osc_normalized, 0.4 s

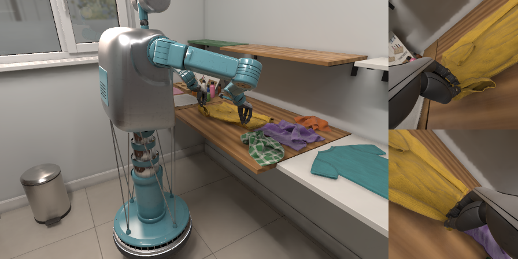R 499 -197 826, 0 0 -100, 100 9 0, 0, tips 16 39 125, 21 51 126, 5 50 125. L 407 92 852, 0 0 -100, -94 -35 0, 0, tips 18 -47 121, 23 -57 125, 4 -52 123. Base. Camera -313 -1118 1328, 44 80 -41, 87 -49 -2

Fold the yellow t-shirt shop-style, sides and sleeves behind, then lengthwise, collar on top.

[0.074, 0.006, 0.022, 0.000, 0.000, 0.000, 0.99, 0.000, 0.000, 0.000, 0.000, 0.000, 0.000, 0.000, 0.000, 0.000, 0.205, 0.043, 0.108, -0.005, 0.002, -0.191, 1.00, -0.002, -0.006, -0.005, 0.000, 0.000, 0.000, 0.000, 0.000, 0.000, 0.000, 0.000, 0.000]
